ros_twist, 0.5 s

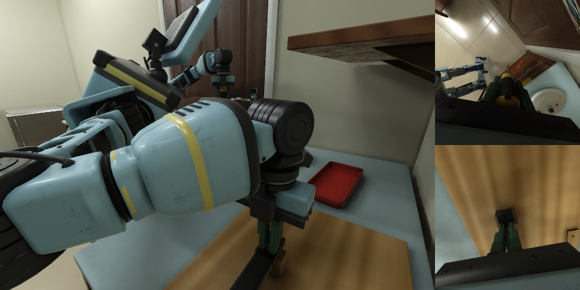R 367 -514 75, 0 0 -100, 69 -73 0, 8. L 428 253 229, -2 -1 -100, 97 -24 -1, 33. Base. Camera 248 -761 349, 13 93 -33, 99 -15 -3

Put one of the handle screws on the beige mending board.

right_twist: {linear: {x: 0.000, y: 0.000, z: 0.010}, angular: {x: 0.00, y: 0.00, z: 0.00}}
right_gripper: {position: 0.020}
left_twist: {linear: {x: 0.000, y: 0.000, z: 0.000}, angular: {x: 0.00, y: 0.00, z: 0.00}}
left_gripper: {position: 0.000}
cmd_vel: {linear: {x: 0.000, y: 0.000}, angular: {z: 0.000}}
